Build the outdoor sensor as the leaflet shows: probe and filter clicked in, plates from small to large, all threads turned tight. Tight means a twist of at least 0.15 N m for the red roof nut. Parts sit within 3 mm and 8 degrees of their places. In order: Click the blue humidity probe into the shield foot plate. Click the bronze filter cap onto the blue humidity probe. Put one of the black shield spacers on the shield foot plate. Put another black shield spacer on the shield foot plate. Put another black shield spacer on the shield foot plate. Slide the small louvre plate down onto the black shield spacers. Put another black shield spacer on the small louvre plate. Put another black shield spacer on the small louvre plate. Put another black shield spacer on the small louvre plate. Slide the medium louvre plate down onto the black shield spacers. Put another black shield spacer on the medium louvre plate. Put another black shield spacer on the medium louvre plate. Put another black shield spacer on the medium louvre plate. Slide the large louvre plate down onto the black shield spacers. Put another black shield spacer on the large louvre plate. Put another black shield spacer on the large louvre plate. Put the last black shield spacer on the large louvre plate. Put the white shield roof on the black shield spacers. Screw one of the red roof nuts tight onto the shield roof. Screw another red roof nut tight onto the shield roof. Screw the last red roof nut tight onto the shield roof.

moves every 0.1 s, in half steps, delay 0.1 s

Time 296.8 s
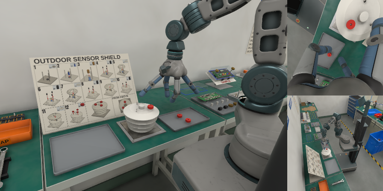C523 R533569417500600499471500596034t500473658i624500638m500527658r376500638e584470380

R532502522502462499500
R534502523500462500500
R532502523500462500500
R532504522500464500500
R531506520500464500500
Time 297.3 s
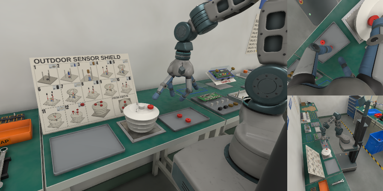C523 R542570423500600500439500580034t500473658i624500638m500527658r376500638e588470380

R529520518500462500500
R521538514502462499500
R513558508502464499500
R506574505500464500500
R503572503500470500500
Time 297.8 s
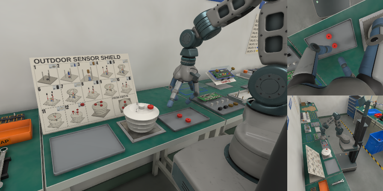C523 R548578427500600500416500554034t500473658i624500638m500527658r376500638e588471383

R501558502500478500500
R501534497502488499500
hold
hold
hold
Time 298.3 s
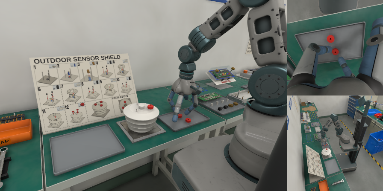C523 R549591427500600500408500538034t500473658i624500638m500527658r376500638e582474389

R499512503t500504500m500495500
R497524503t500506500m500494500
R497528503m500494500
R498522501t500506500m500494500
R502512499t500506500m500494500
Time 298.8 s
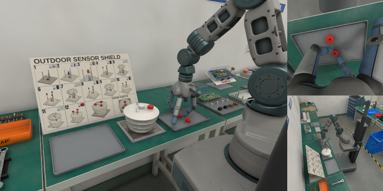C523 R549595428500600500408500539024t500478658i624500638m500522658r376500638e580475392

Rt500506500m500494500
Rt500503498m500495497
R500498500t500505496i497500503m500490494r502500502
R500480500t500508494i494500505m500485491r506500505
R497456499500498500500t500509495i493500506m500485492r507500506
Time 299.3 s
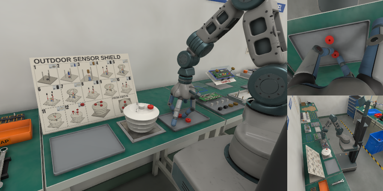C523 R549596428500600500408500539018t500482658i623500638m500519658r377500639e579476392

R492430494498496501500i493500505m500486493r507500506
R479416488498490501500i493500505r507500505
R460420473500482500500i493500505r507500505
R441434460499476498500i493500505r507500505
R426452452499470498500i493500505r507500505
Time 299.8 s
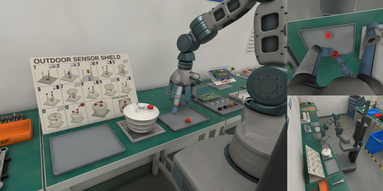C523 R544579425499600500405499532017t500482657i613500646m500518657r387500647e586471383

R421466449500466500500i493500504r507500505
R419472448500466500500i493500504r505500503
R418474446498466501500i492500504r501500500
R418474444498464501500
R418474446500464500500i494500503r501500500
